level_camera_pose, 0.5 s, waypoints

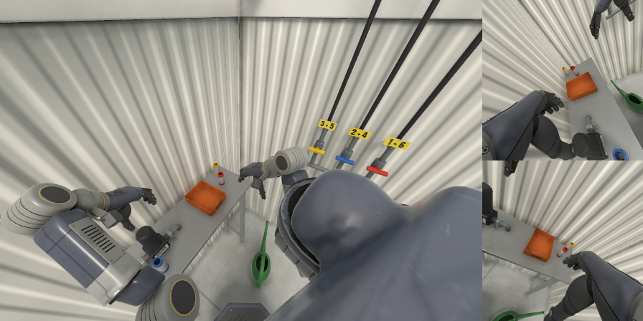R 41 494 385, 0 100 0, -70 0 71, 96, tips 15 -12 123, 21 106 124, 4 106 125, -13 107 122, -28 104 102. L -310 463 258, 0 100 0, -28 0 -96, 76, tips 15 -1 124, 21 -93 125, 4 -93 125, -12 -94 122, -27 -95 107. Base. Camera 722, 0 68 74, 100 0 0
R510624346500600500430500571096t500500500i500500500m500500500r500500500l500500500 L423616315500600500472500404076t500500500i500500500m500500500r500500500l500500500 B500500500

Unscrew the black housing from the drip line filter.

R510623346500600500430500571096 L415627309500600500422500437078t500501500
